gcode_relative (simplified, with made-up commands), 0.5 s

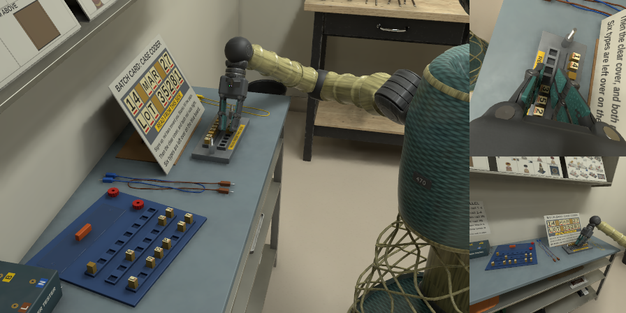R 464 -540 65, 38 37 -85, 69 -72 0, 23. Base. Camera 1295 830 939, -45 -72 -52, -85 53 1

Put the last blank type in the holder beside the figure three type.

G91 G1 X30.4 Y18.9 Z42.3 A0.0 B0.0 C0.0 S26.3
